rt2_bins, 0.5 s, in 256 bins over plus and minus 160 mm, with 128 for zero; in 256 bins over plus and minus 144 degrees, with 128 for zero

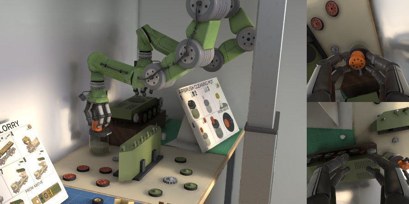R 415 -167 241, 0 0 -100, 20 98 0, 42, tips 18 -29 147, 18 29 147, -18 29 147, -18 -29 147. L 545 44 134, 0 0 -100, 90 -43 0, 38, tips 18 27 146, 18 -27 146, -18 -27 146, -18 27 147. Base. Camera -172 1569 639, 29 -93 -24, -95 -31 4

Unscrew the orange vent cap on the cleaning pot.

0 128 128 128 128 128 128 170 128 128 128 128 128 128 128 128 128 128 128 128 128 128 128 128 128 72 202 128 124 128 128 133 128 128 135 128 128 123 128 128 128 128
